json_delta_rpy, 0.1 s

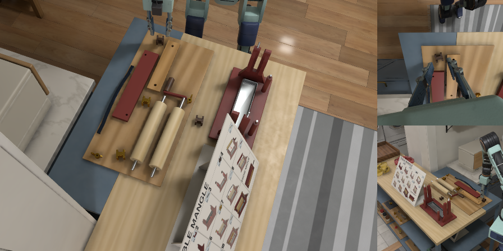R 338 -251 89, 1 1 -100, 0 100 1, 43. Base. Camera 1169 -136 1108, -42 2 -91, -8 100 5

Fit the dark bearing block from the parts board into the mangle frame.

{"arm": {"position": {"x": -0.5, "y": -0.7, "z": -0.4}}}
